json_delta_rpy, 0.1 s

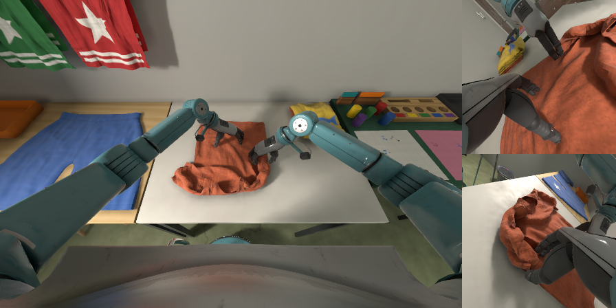R 452 -130 804, -1 -9 -100, 3 100 -9, 42, tips 15 18 125, 21 76 125, 4 75 125. L 549 12 796, 0 0 -100, -18 98 0, 95, tips 15 8 124, 21 -102 125, 4 -102 125. Base. Head 0 57. Camera 139 0 1345, 54 0 -84, 0 -100 0

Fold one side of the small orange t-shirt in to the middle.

{"right": {"grip": 0.36, "thumb": {"thumb_x": 0.0, "thumb_y": 1.0, "thumb_z": 0.0}, "index": {"index_x": 0.0, "index_y": -1.5, "index_z": 0.0}, "middle": {"middle_x": 0.0, "middle_y": -1.5, "middle_z": 0.0}}}
